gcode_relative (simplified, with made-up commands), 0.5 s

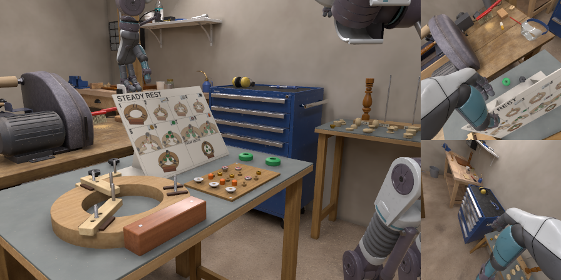R 599 53 573, 0 0 -100, 100 0 0, 119, tips 21 -14 152, 30 130 154, 6 130 155. L 249 840 295, -31 -36 -88, -58 -66 48, 50, tips 22 -23 153, 34 -93 155, 9 -93 155. Base. Camera -887 663 373, 97 -5 -24, -5 -100 0

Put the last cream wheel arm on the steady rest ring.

T2 G91 G1 X-12.4 Y-12.1 Z-33.4 A0.0 B0.0 C0.0 S42.5
T2 M100 (thumb) -0.1 -3.9 -0.5
T2 M100 (index) 0.0 4.9 -0.1
T2 M100 (middle) 0.0 4.9 -0.1
